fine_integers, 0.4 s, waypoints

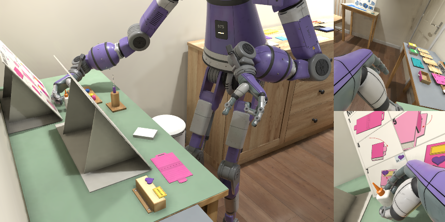R 456 -457 823, 43 79 -43, 88 -48 0, 35, tips 15 22 124, 24 71 125, 6 72 125, -10 40 66. L 397 262 951, 77 -7 -63, -8 -100 2, 51, tips 15 -2 124, 15 -92 125, 6 -43 74, -10 -40 66. Base. Camera 1138 570 1385, -70 -54 -47, -60 80 -1
45647,-45742,82319,-19554,-11550,-12381,3460,1522,2158,12404,2358,7071,12484,619,7165,12513,-1001,3984,6580,39680,26228,95146,27917,-974,13265,5085,1517,-161,12431,1464,-9156,12541,596,-4336,7419,-993,-4049,6552,0,0,0

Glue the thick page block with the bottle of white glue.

45663,-45758,82375,-19553,-11548,-12383,2440,1521,2751,12415,2358,6526,12525,629,6613,12491,-1003,4046,6586,39663,26222,95145,27916,-976,13264,5105,1522,-169,12434,1468,-9109,12542,598,-4315,7408,-999,-4128,6479,-6,19,-1
